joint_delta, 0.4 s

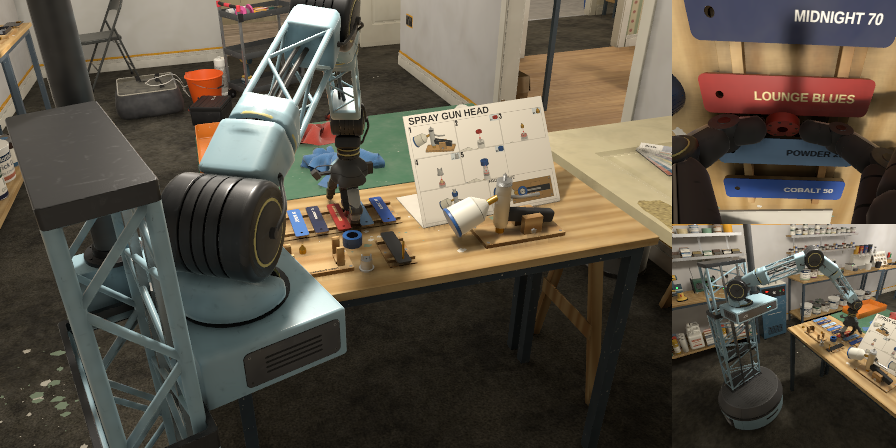R joints -42 64 9 75 -12 42 -18, 597 590 815, -1 0 -100, 30 95 -1, 30, tips 0 -29 157, 30 120 161, 0 25 159, -30 120 161. Torso joints 591. Base. Camera -149 -696 1628, 42 76 -49, 87 -50 -4

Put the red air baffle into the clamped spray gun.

R498507500488500504501508t500497502i500505496m500505502r500505496 B500500500
